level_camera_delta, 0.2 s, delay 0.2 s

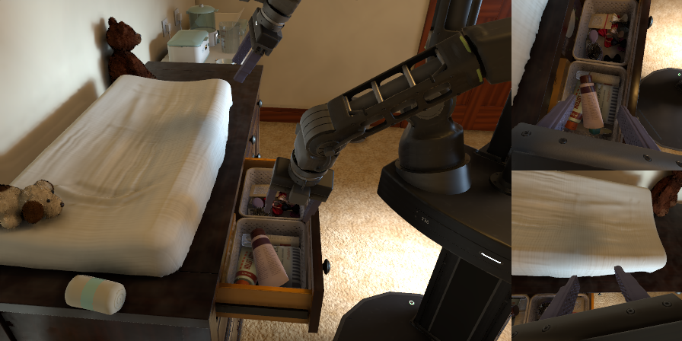R -42 348 978, -50 83 23, -9 -31 95, 62. L 70 539 638, -15 93 35, 97 20 -11, 73. Camera 746, 0 56 83, 100 0 0

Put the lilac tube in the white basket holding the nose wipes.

R500500500 L513464502500500499500
